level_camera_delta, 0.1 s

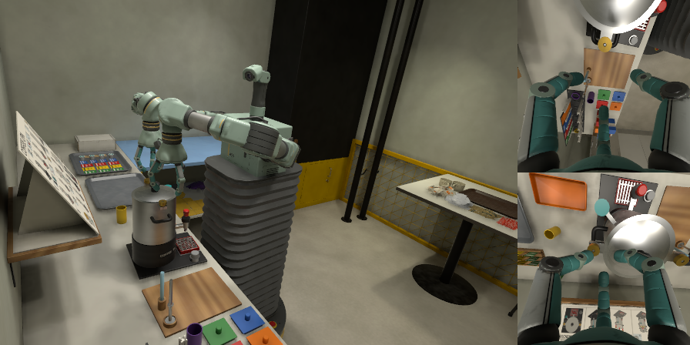R -359 457 1138, 0 100 0, 17 1 -99, 36, tips 0 -26 146, 22 13 147, -22 13 147. L -233 437 941, 1 100 -1, 28 0 96, 74, tips 0 52 147, 36 -21 147, -36 -21 147. Base. Camera 1573, 4 35 94, 99 -12 0

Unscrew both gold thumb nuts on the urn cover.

R500500500500500500501t500500500i500500500m500500500 L481520527501505501480t500490500i489506500m511506500 B500500500
